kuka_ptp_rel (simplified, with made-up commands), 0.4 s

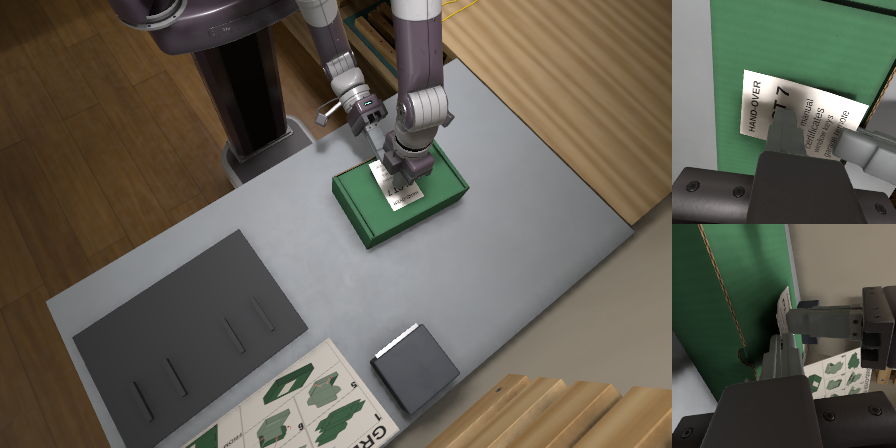R joints -53 41 75 48 65 -64 -106, 480 60 921, 94 -11 -31, 31 -3 95, 0. L joints -16 53 20 69 -2 34 -79, 544 53 919, 8 0 -100, -99 11 -8, 0. Torso joints 798. Base. Camera 738 -274 1607, -26 22 -94, 58 82 3

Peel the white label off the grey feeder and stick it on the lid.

R: PTP_REL {A1 0.16, A2 -0.60, A3 0.03, A4 0.41, A5 -0.07, A6 0.16, A7 -0.19}
R: GRIP(13.8)
L: PTP_REL {A1 0.07, A2 2.15, A3 0.09, A4 -1.27, A5 0.30, A6 -0.54, A7 -0.31}
L: GRIP(0.3)
